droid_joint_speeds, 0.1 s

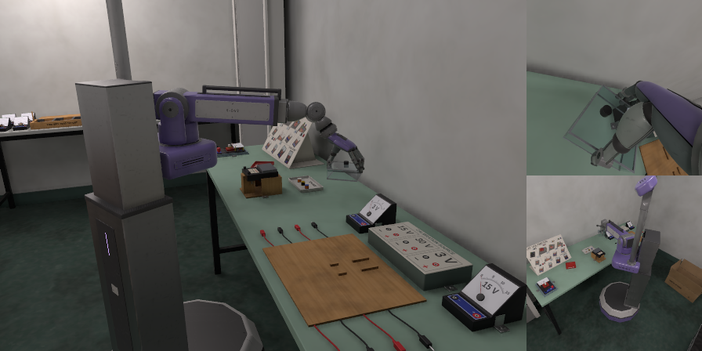R joints 45 85 12 -16 -51 26, 454 -445 154, 0 0 -100, 42 -91 0, 93, tips 15 -14 121, 22 106 118, 4 103 123, -12 104 119, -28 97 101. Torso joints 696. Base. Camera -777 -1274 606, 67 68 -31, 71 -71 -4

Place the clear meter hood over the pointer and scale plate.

[-0.51, -0.01, -0.008, -0.04, 0.01, 0.12, 0.05, 0.000, 0.000, 0.000, 0.000, 0.000, 0.000, 0.000, 0.000, 0.000, 0.000, 0.000, 0.000, 0.000, 0.000, 0.000, 0.000, 0.000, 0.000, 0.00]
